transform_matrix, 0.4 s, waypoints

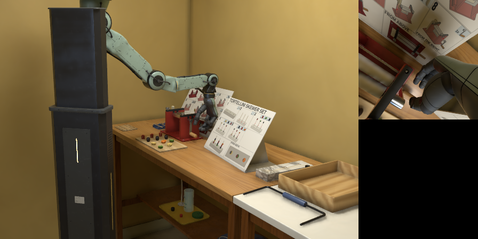R 472 -420 931, -46 47 -75, 51 -55 -66, 34, tips 19 30 148, 31 82 150, 8 83 150, -13 49 79. Base. Camera -1865 -844 1523, 95 22 -23, 23 -97 1
matrix: 0.728 0.508 -0.460 0.472 0.686 -0.555 0.471 -0.420 -0.016 -0.659 -0.752 0.931; gripper: 0.034; thumb: 0.019 0.030 0.148; index: 0.031 0.082 0.150; middle: 0.008 0.083 0.150; ring: -0.013 0.049 0.079
base: 0.000 0.000 0.000

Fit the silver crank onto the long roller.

matrix: 0.728 0.549 -0.409 0.467 0.685 -0.593 0.424 -0.426 -0.010 -0.589 -0.808 0.959; gripper: 0.048; thumb: 0.019 0.021 0.148; index: 0.031 0.091 0.150; middle: 0.008 0.091 0.150
